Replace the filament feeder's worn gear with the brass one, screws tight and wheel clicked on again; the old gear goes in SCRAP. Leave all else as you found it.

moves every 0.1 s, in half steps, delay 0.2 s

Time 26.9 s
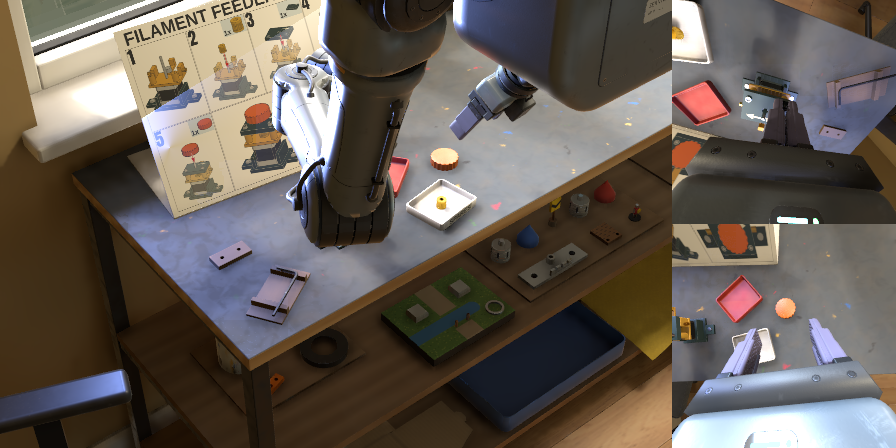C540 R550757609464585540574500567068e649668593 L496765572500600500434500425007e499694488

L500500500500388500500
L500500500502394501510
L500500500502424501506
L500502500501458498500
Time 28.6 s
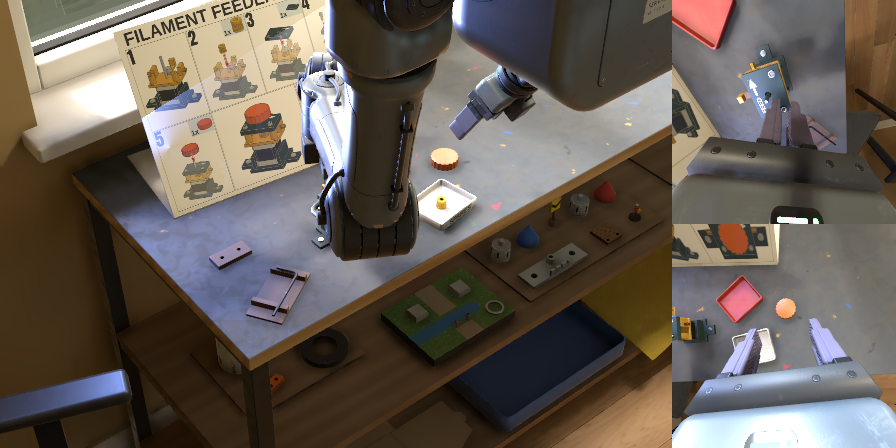C540 R550756609464585540574500567068e649668593 L496765572499600500506500400013e506695484

L500500500500612500500
L500500500498612499500
L500500500498612499500
L500500500500612500500
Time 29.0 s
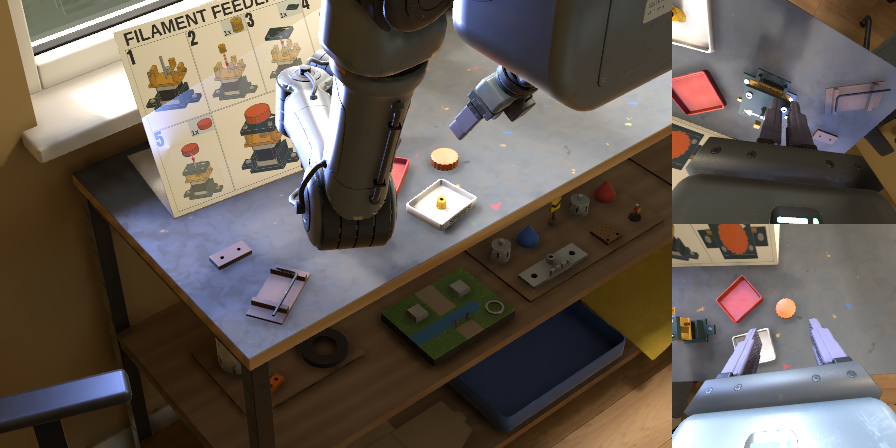C540 R550756609464585540574500567068e649668593 L496765572500600501429500430013e499694487

L500500500500612500500e450480530
L500500500498610499500
L499498502498610499500
L500500500500612500500
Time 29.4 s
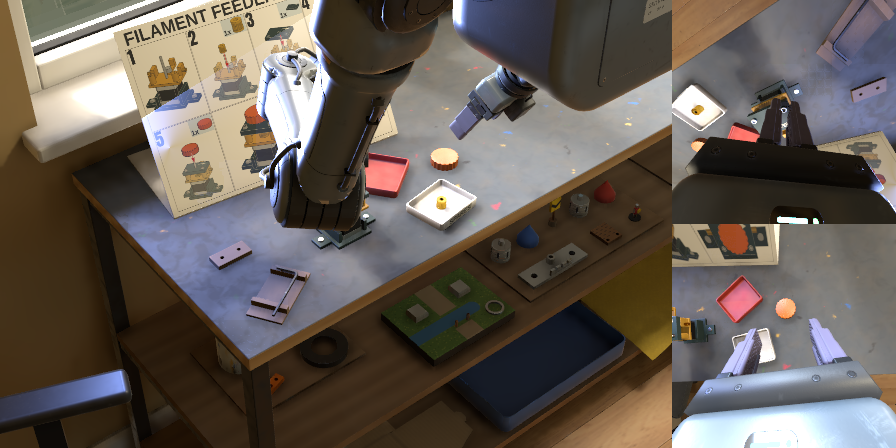C540 R550756609464585540574500567068e649668593 L496766572500600501400499510013e490691492

L498500499500612500500
L500500500498610499500
L502500501498610499500
L500500500501612498500
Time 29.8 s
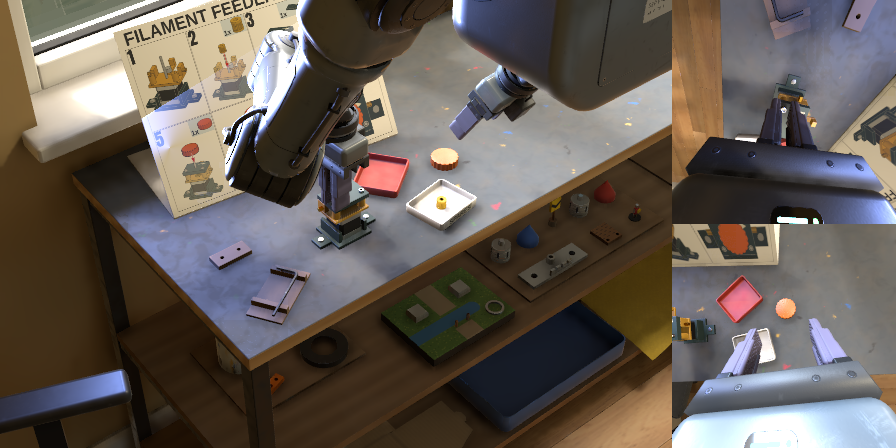C540 R550757609464585540574500567068e649668593 L495765572499600501443499582013e479685498

L498500499501612498500
L500498500500612500500
L502498501500612500500
L502500501500612500500
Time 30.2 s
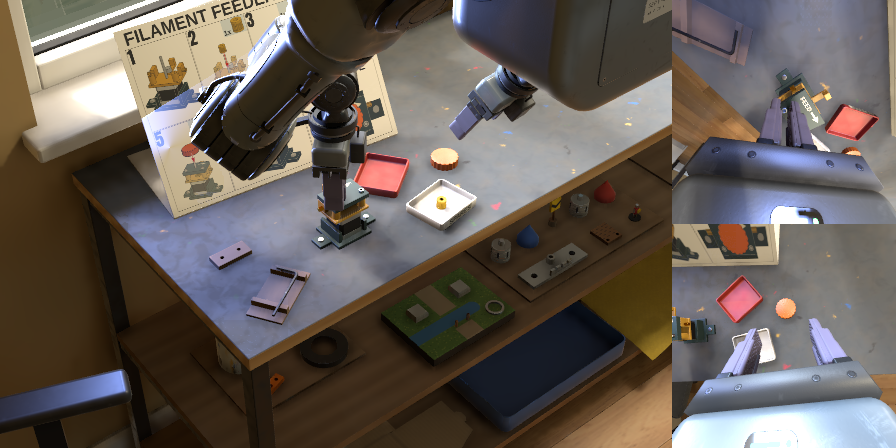C540 R549757609464585540574500567068e649668593 L495766572500600500524500597013e471678503

L500500500500612500500
L499500502500612500500
L500500500500612500500
L500500500500612500500e487476519
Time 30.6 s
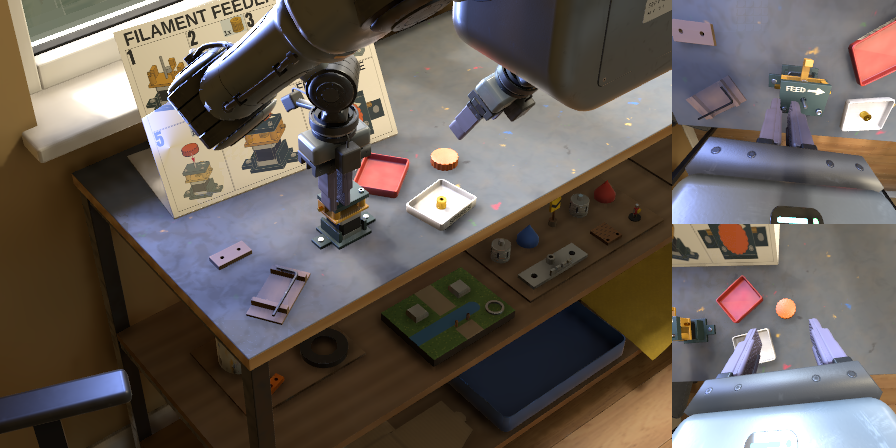C540 R550756609464585540574500567068e649668593 L496765572500600500590500544013e466672508

L498500499500612500500
L500500500500612500500
L500498500500612500500
L502498501500612500500
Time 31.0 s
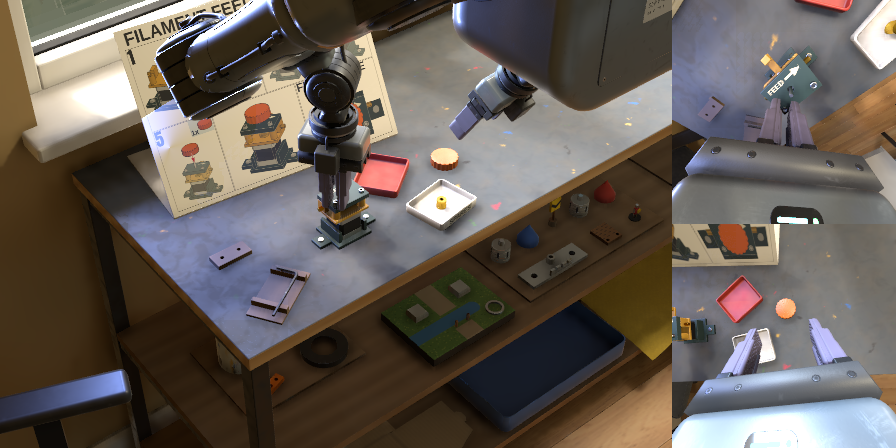C540 R550756609464585540574500567068e649668593 L496766572500600500592500461013e462666513

L500500500498612499500
L500500500498606499487
L500500500500576500500
L500500500500542500500
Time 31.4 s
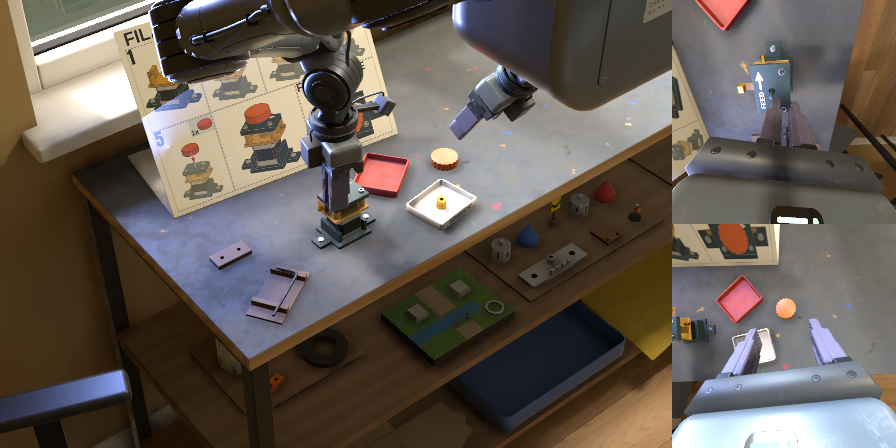C540 R550756609464585540574500567068e649668593 L496766572500600500530500405013e460659519

L502500501500518500500
hold
hold
hold
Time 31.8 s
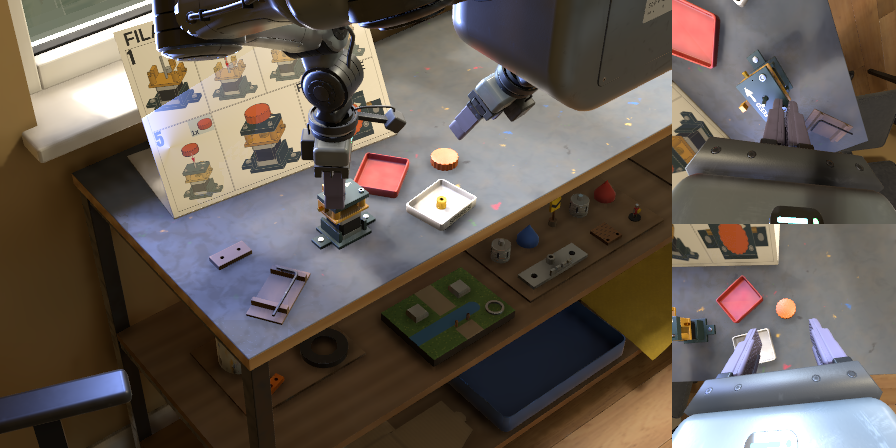C540 R550756609464585540574500567068e649668593 L495766572499600500491500400007e460655522

hold
L502498501501476498500
L502498501501448498500
L502498501500420500500
L502498501500398500500e505534472
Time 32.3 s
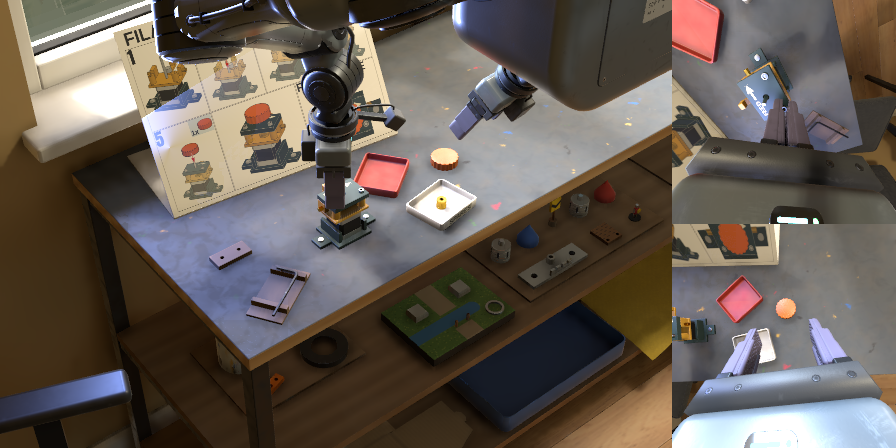C540 R550757609464585540574500567068e649668593 L495766572500600500504500400007e460656521

L502498501501390498500
L501498503501388498500
L501498503500386500500
L501498503500386500500
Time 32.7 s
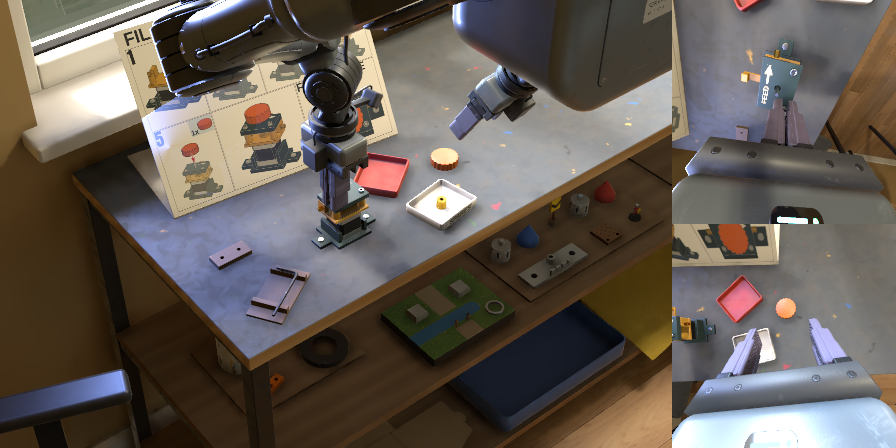C540 R550756609464585540574500567068e649668593 L496766572500600500572500430007e461662516

L499498502502386501500
L499498504502386501500
L499498504500388500500
L499498504500388500500
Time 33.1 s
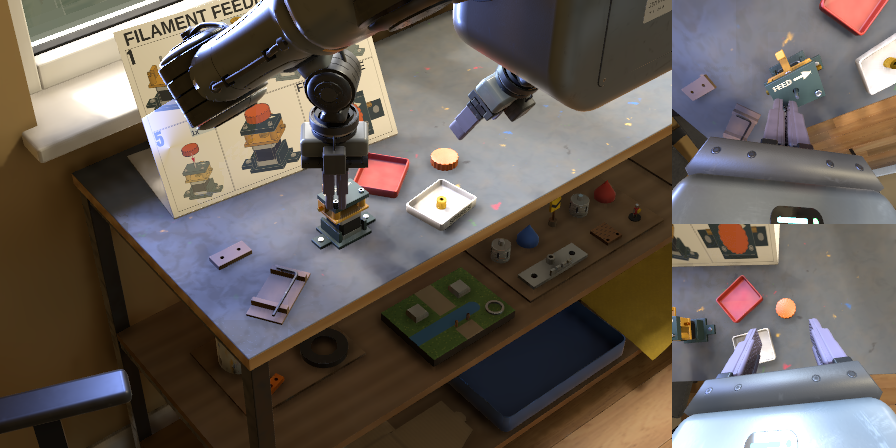C540 R550756609464585540574500567068e649668593 L496766572500600500599500510007e464669511

L499498504502388501500
L497498503502388501500e526532473
L497498503500388500500
L497498501500386500500
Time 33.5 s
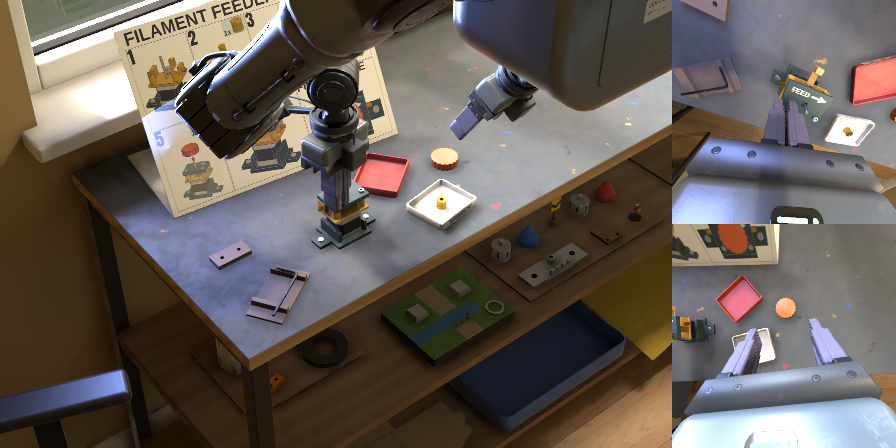C540 R550757609464585540574500567068e649668593 L496765572500600500557500582007e468675507

L497498501500386500500
L497498501500388500500
L497498501500388500500
L497498501499388502500
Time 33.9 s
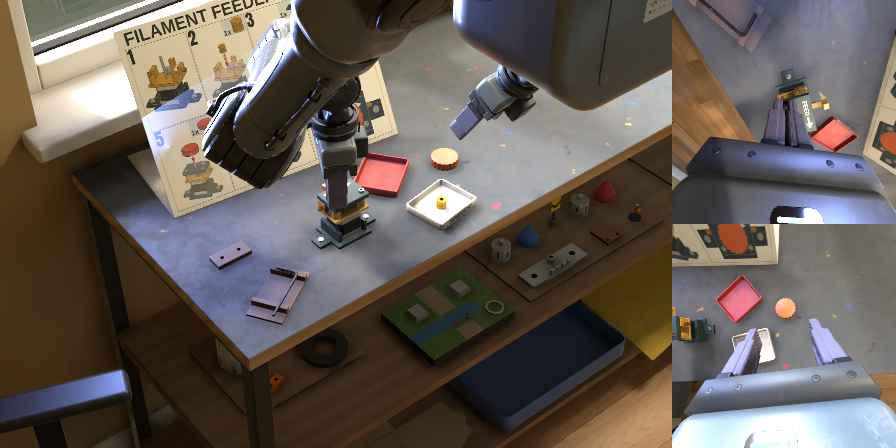C540 R550757609464585540574500567068e649668593 L496765572501600500474500597007e475681501

L498498499499388502500
L498498499500388500500
L498498499500388500500
L498500499500388500500
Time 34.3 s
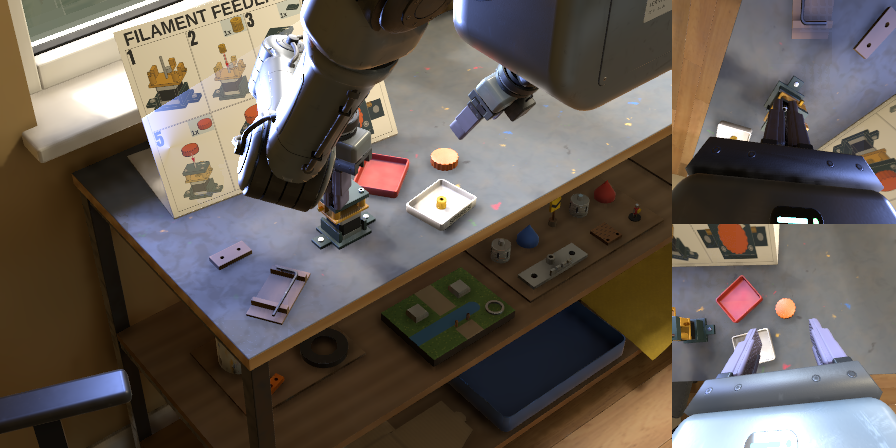C540 R550756609464585540574500567068e649668593 L496765572500600500410500543007e483687497

L498500499500390500500
L498500499500388500500
L498500499500388500500
L500500500501388498500
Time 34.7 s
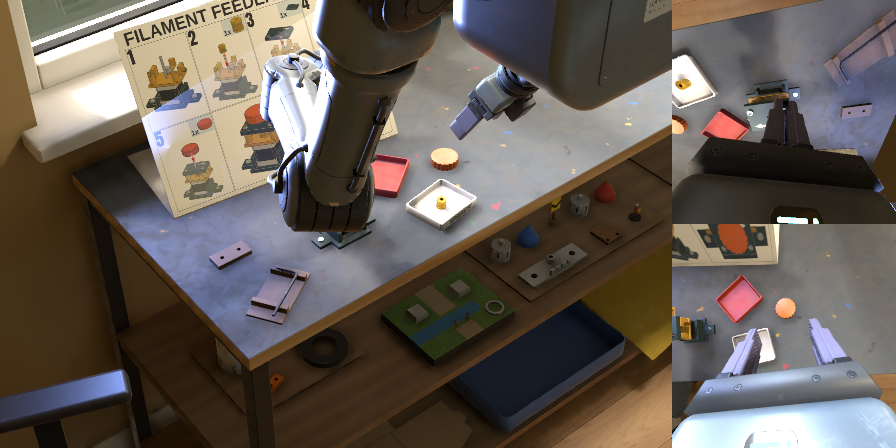C540 R550757609464585540574500567068e649668593 L496765572500600500409500460007e494692491

L500500500501388498500
L500500500500388500500
L500500500500390500500
L500500500500396500510
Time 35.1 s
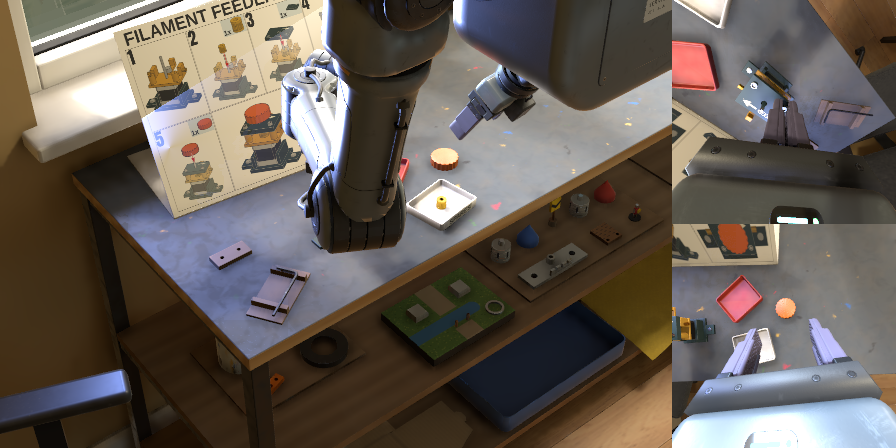C540 R550757609464585540574500567068e649668593 L496765572500600500472500404007e502694486

L500500500502424501506
L500500500502458501500
L499500502500484500500
L499500502500496500500
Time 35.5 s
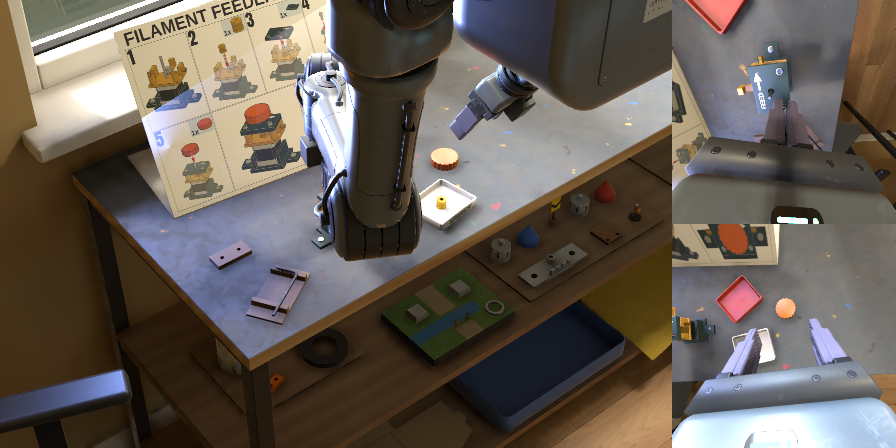C540 R550757609464585540574500567068e649668593 L496765572500600500538500408007e507695484

hold
hold
hold
hold
L500500500500524500500
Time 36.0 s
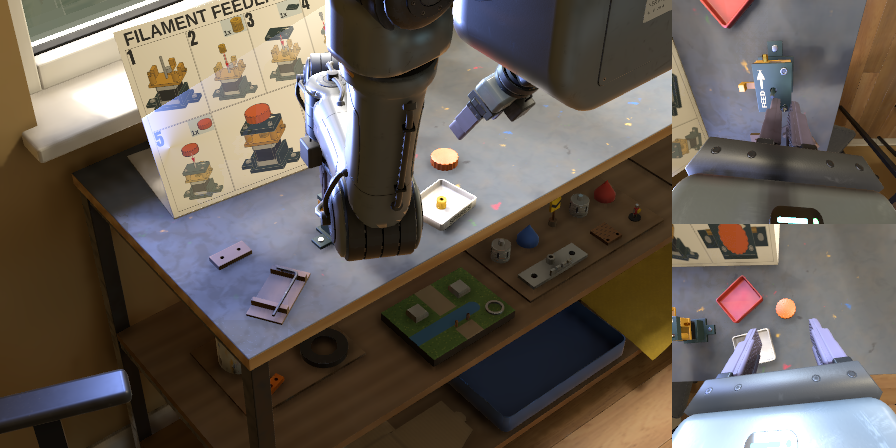C540 R550756609464585540574500567068e649668593 L495765572500600500542500409013e507695484

L500500500500552500500
L500500500500580500500
L500500500500602500500e477498511
L500500500500610500500
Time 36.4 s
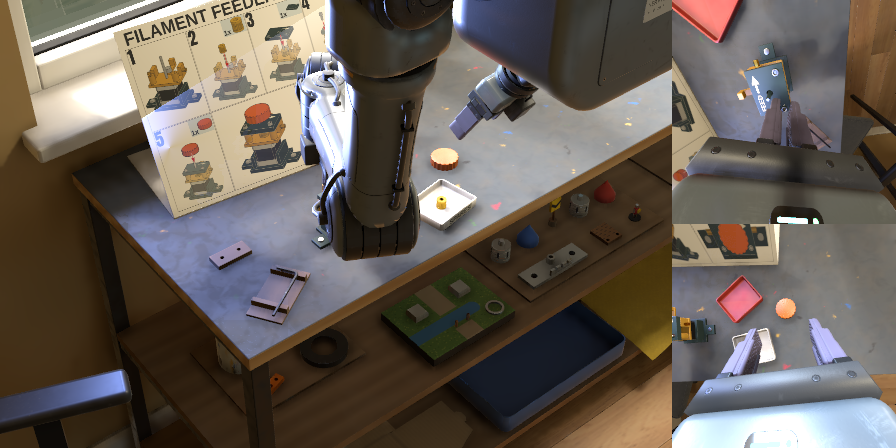C540 R550756609464585540574500567068e649668593 L496765572500600500516500401013e506695484

L498498499500612500500
L500500500498612499500
L500500500498612499500
L499500502500612500500e460486527
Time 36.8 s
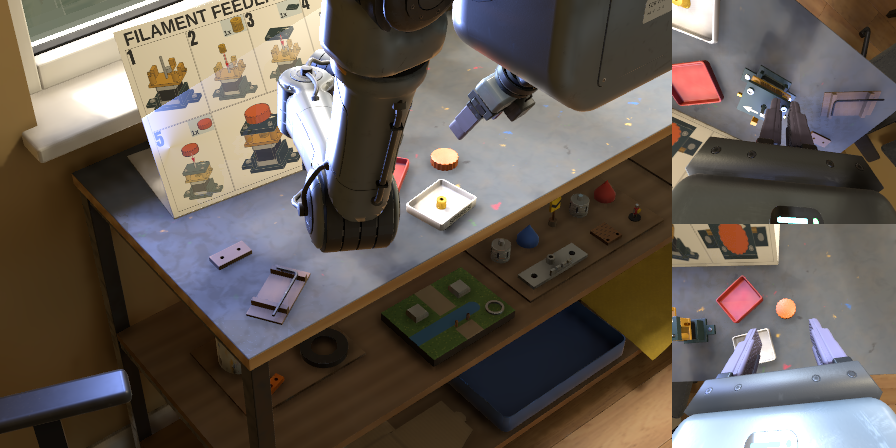C540 R550756609464585540574500567068e649668593 L496765572500600500436500423013e501694486

L500500500500612500500
L500500500498612499500
L500500500498610499500
L500500500498610499500
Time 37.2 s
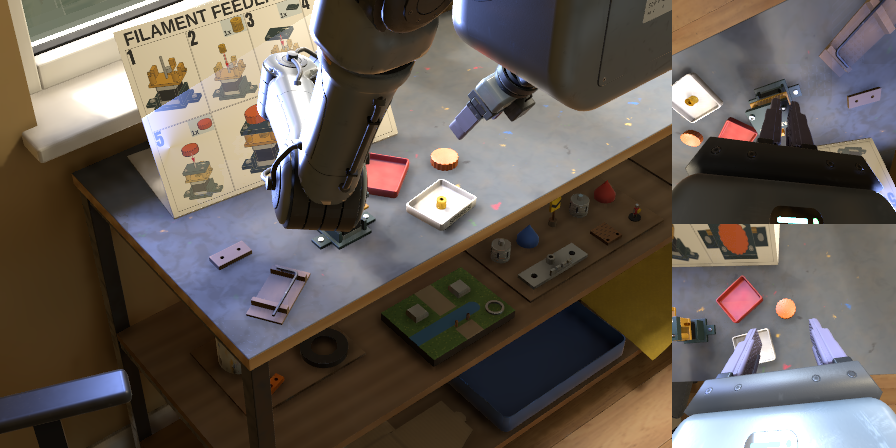C540 R550756609464585540574500567068e649668593 L496765572499600501400499499013e492692491

L500500500498612499500
L500500500501612498500
L500498500501610498500
L500500500500612500500
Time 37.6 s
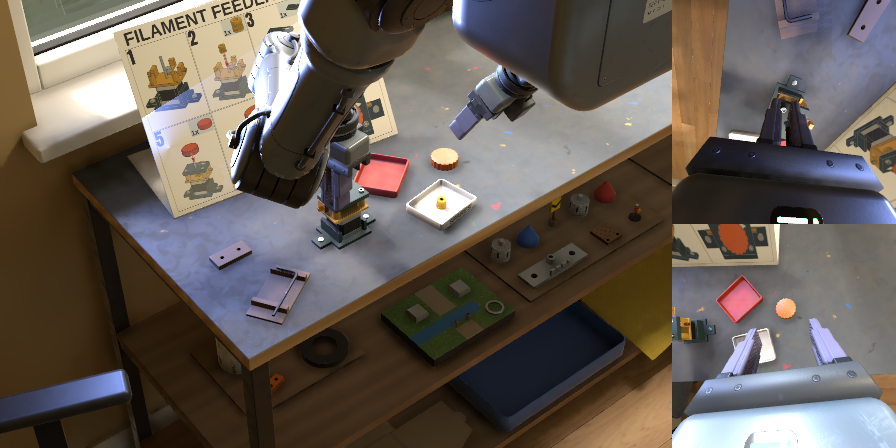C540 R550756609464585540574500567068e649668593 L496765572500600500434500575013e482686498

L499500502500612500500
L500500500500612500500
L500500500500612500500
L500500500500612500500
